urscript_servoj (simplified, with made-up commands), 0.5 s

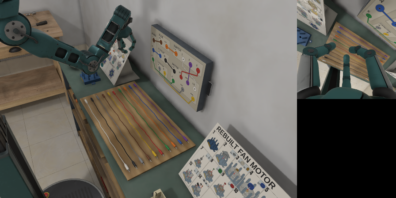R joints -17 41 93 39 -104 119, 577 218 1175, 25 6 -97, 6 -100 -5, 32, tips 0 -41 152, 14 8 152, -14 8 152. Torso joints 837. Base. Camera 119 -835 1766, 38 67 -63, 88 -48 2
servoj([-0.2929, 0.7175, 1.6278, 0.6873, -1.8224, 2.0683])
rq_move(199)
set_thumb([0.000, -0.041, 0.152])
set_index([0.014, 0.008, 0.152])
set_middle([-0.014, 0.008, 0.152])
set_torso([0.837])
set_base([0.000, 0.000, 0.0000])

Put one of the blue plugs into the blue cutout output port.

servoj([-0.3478, 1.0461, 0.9952, 0.6709, -1.7100, 2.1199])
set_base([0.000, 0.000, -0.0001])
